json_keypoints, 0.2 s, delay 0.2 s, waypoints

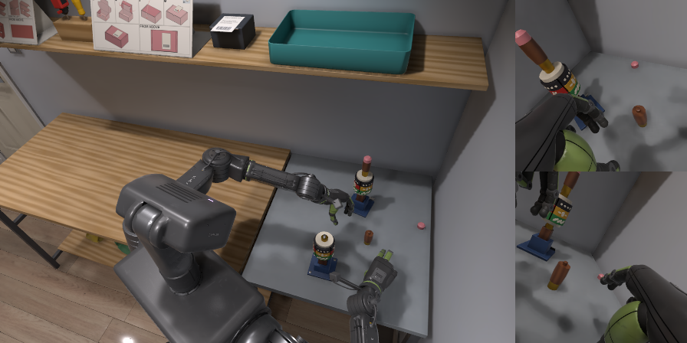R 530 -181 832, 49 17 -86, 87 0 50, 96, tips 15 -12 123, 24 106 124, 6 106 125, -10 40 66, -21 39 59. L 583 -4 904, -4 -24 -97, -99 13 1, 46, tips 15 -16 124, 24 -77 125, 6 -77 125, -10 -40 66, -21 -39 60. Base. Camera -50 -356 1889, 44 54 -72, 69 -71 -11
{"right": {"points": [471.7, -201.8, 934.4, 479.9, -181.7, 802.9, 580.7, -181.3, 860.4], "thumb": [15.0, -12.1, 123.0], "index": [23.6, 105.8, 124.2], "middle": [6.0, 106.2, 125.1], "ring": [-9.7, 39.9, 65.9], "little": [-21.5, 38.7, 59.4]}, "left": {"points": [587.7, 24.1, 1020.4, 550.5, -0.2, 904.2, 615.6, -8.5, 903.6], "thumb": [15.3, -16.4, 124.5], "index": [24.1, -76.7, 125.1], "middle": [6.1, -77.4, 125.2], "ring": [-9.9, -40.4, 66.0], "little": [-21.3, -39.2, 59.5]}, "base": [0.0, 0.0, 0.000]}

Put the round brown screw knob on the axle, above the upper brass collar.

{"right": {"points": [472.0, -202.7, 933.8, 479.7, -181.4, 802.4, 580.6, -180.9, 859.6], "thumb": [15.0, -12.5, 122.5], "index": [23.9, 105.5, 123.8], "middle": [6.4, 106.4, 125.2], "ring": [-9.8, 40.1, 65.4], "little": [-21.3, 38.7, 59.4]}, "left": {"points": [615.5, -20.5, 992.3, 579.3, -42.8, 875.3, 644.6, -52.0, 875.4], "thumb": [15.4, -16.2, 124.5], "index": [23.2, -77.8, 125.1], "middle": [6.0, -77.5, 125.4], "ring": [-9.9, -40.4, 66.1], "little": [-21.5, -39.4, 59.5]}, "base": [0.0, 0.2, -0.001]}
